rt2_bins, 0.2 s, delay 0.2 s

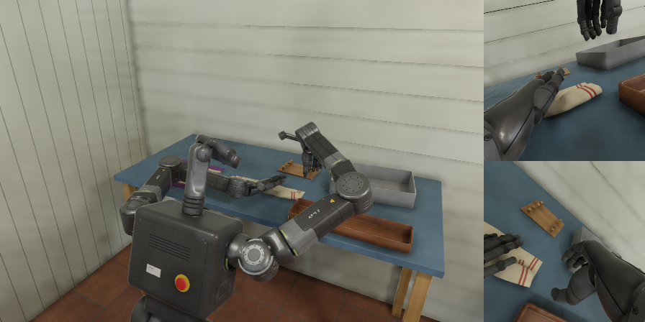R 635 -193 973, 0 -1 -100, 100 1 0, 57, tips 15 11 124, 21 83 125, 4 83 125, -12 83 122, -28 85 109. L 600 -81 837, 37 -48 -79, -90 2 -44, 30, tips 55 -104 74, 27 -143 97, 4 -153 102, -17 -144 99, -40 -122 85. Base. Camera -545 -520 1570, 80 43 -42, 47 -88 0

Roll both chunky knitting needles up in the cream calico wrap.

0 128 128 128 128 128 128 104 128 128 128 128 128 128 128 128 128 128 128 128 128 128 128 112 123 126 128 128 123 176 128 128 128 128 128 128 128 128 128 128 126 127 128 128 128 128 128 128
